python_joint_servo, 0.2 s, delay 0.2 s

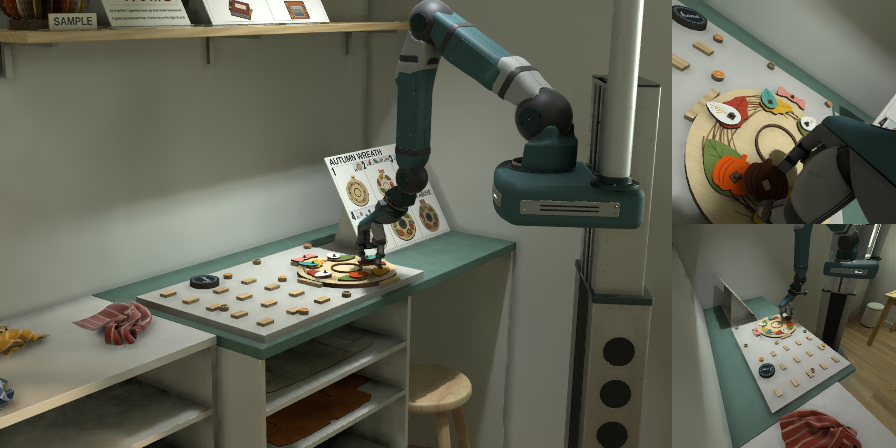R joints 34 51 128 -33 11, 431 -229 69, 3 13 -99, 72 -69 -7, 21, tips 15 21 124, 15 70 125, 6 43 69. Torso joints 767. Base. Camera 251 1897 676, 12 -96 -24, -99 -12 0
arm.servo_j([0.602, 0.891, 2.233, -0.568, 0.198])
arm.gripper.move(0.021)
arm.move_thumb(0.015, 0.021, 0.124)
arm.move_index(0.015, 0.070, 0.125)
arm.move_middle(0.006, 0.043, 0.069)
torso.move(0.767)
base.move(0.000, 0.000, 0.000)

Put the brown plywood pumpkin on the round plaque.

arm.servo_j([0.732, 0.917, 2.196, -0.543, 0.263])
arm.gripper.move(0.006)
arm.move_thumb(0.014, 0.025, 0.124)
arm.move_index(0.016, 0.066, 0.125)
